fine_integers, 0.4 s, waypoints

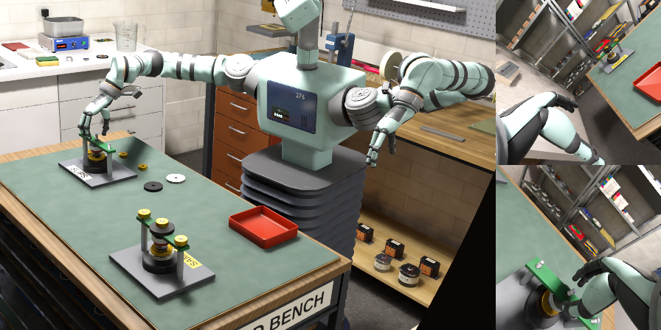R 564 -346 134, 1 0 -100, 99 -13 1, 35, tips 13 15 104, 20 64 106, 5 63 105. L 397 459 281, 0 0 -100, -100 0 0, 81, tips 13 10 103, 18 -89 104, 3 -90 105. Camera 1547 996 767, -72 -57 -40, -64 76 7
56448,-34637,13442,23600,20608,93,3548,1297,1536,10438,2010,6363,10556,494,6326,10505,39714,45947,28148,-22216,22212,25,8060,1271,1032,10331,1782,-8907,10425,347,-8957,10524

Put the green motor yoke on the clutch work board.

56480,-34623,11458,23598,20608,97,2347,1306,2142,10440,2010,5763,10556,492,5642,10506,39704,45924,28162,-22215,22208,29,8060,1271,1032,10331,1782,-8907,10425,347,-8957,10524
